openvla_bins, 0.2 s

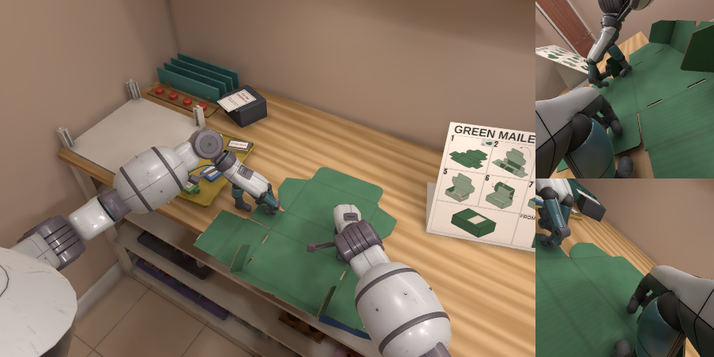R 199 159 1171, 7 54 84, 10 -84 53, 30, tips 25 21 132, 25 88 135, 8 54 93. L -26 95 1253, 18 72 68, -92 -12 36, 23, tips 24 -28 133, 25 -89 135, 8 -54 93. Base. Camera 1770, -4 -69 -72

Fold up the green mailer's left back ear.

128 128 128 128 128 128 74 128 128 128 128 128 128 128 128 128 135 130 124 128 128 128 51 128 128 128 128 128 128 128 128 128 128 128 128
